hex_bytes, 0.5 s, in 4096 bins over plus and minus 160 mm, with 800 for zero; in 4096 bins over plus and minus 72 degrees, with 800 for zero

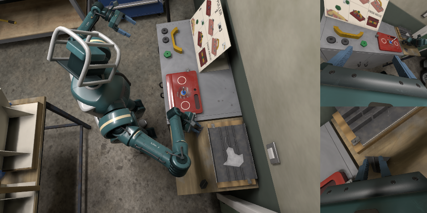R 85 1236 274, 63 75 -22, -33 0 -94, 28. L -281 1020 831, 80 52 -30, -17 -28 -95, 110. Base. Camera 1269, -10 94 32, 99 11 0

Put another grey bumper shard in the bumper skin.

7C97FC85E800800800BF9800800800800800800000800800800
